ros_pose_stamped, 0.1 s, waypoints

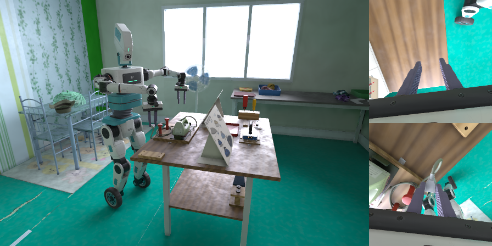R 536 -214 154, -17 14 -98, -65 -76 0, 26. L 325 451 147, -1 0 -100, -95 -31 1, 46. Base. Camera 1569 -1360 679, -53 79 -32, 83 56 0
right_pose: {position: {x: 0.5361, y: -0.2143, z: 0.1535}, orientation: {x: -0.933, y: 0.344, z: 0.103, w: 0.038}}
right_gripper: {position: 0.0262}
left_pose: {position: {x: 0.3253, y: 0.4508, z: 0.1469}, orientation: {x: 0.809, y: -0.588, z: -0.004, w: 0.002}}
left_gripper: {position: 0.0460}
base: {forward: 0.0000, left: 0.0000, turn_left: 0.000}

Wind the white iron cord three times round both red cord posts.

right_pose: {position: {x: 0.5176, y: -0.2295, z: 0.1583}, orientation: {x: -0.974, y: 0.172, z: 0.142, w: 0.023}}
right_gripper: {position: 0.0000}
left_pose: {position: {x: 0.3257, y: 0.4503, z: 0.1470}, orientation: {x: 0.812, y: -0.583, z: -0.003, w: 0.004}}
base: {forward: 0.0000, left: -0.0001, turn_left: 0.000}
